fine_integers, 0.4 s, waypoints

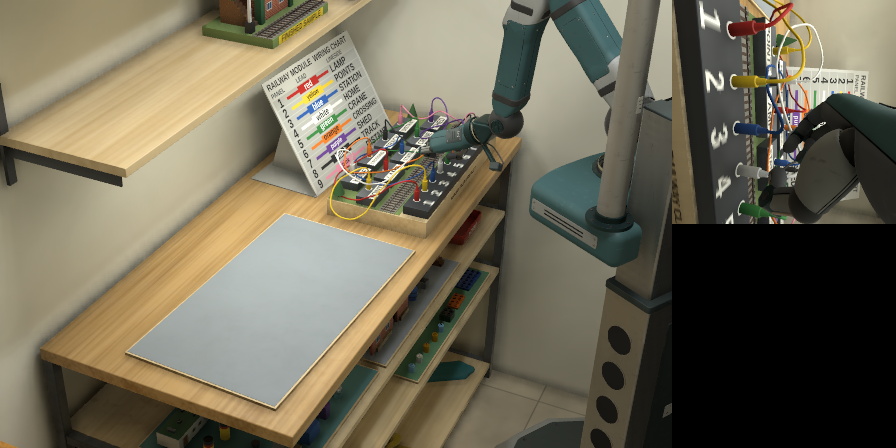R 517 112 937, 59 -33 -74, 56 83 7, 11, tips 18 28 106, 17 66 108, 6 44 74. Base. Camera -1200 1541 2102, 71 -47 -52, -55 -84 0
51662,11237,93652,7384,22952,-1915,1134,1753,2843,10635,1736,6581,10778,608,4373,7381,0,0,0

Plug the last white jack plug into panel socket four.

49285,13047,99763,6797,23097,-1675,1134,1744,2844,10621,1735,6492,10769,607,4393,7417,2,0,0
